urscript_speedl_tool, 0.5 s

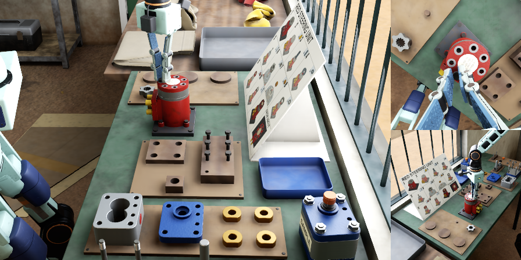R -98 558 1164, 0 100 0, 82 0 -57, 12. Base. Camera 1527, -1 53 85, 100 2 0

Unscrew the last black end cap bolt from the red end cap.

speedl(in_tool([0.001, 0.000, 0.001, 0.00, 0.01, -0.05]), a=5)
rq_move(205)
set_base([0.000, 0.000, 0.000])
